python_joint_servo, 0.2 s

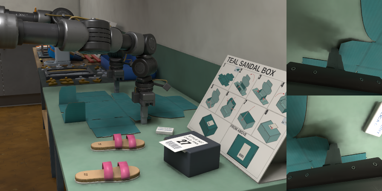R joints 85 1 -105 35 -77 10 -48, 660 -146 12, -1 0 -100, -10 -100 0, 0. L joints 89 4 -141 30 -58 42 -57, 700 270 12, -1 0 -100, -10 -100 0, 0. Torso joints 695. Base. Camera 151 -1279 463, 39 88 -27, 91 -40 1
right.servo_j([1.492, 0.018, -1.837, 0.619, -1.352, 0.173, -0.844])
right.gripper.move(0.000)
left.servo_j([1.556, 0.073, -2.464, 0.517, -1.008, 0.738, -0.998])
left.gripper.move(0.000)
torso.move(0.695)
base.move(0.000, 0.000, 0.000)

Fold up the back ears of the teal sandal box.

right.servo_j([1.530, 0.008, -1.907, 0.659, -1.329, 0.241, -0.788])
left.servo_j([1.582, 0.077, -2.437, 0.550, -1.034, 0.716, -0.999])
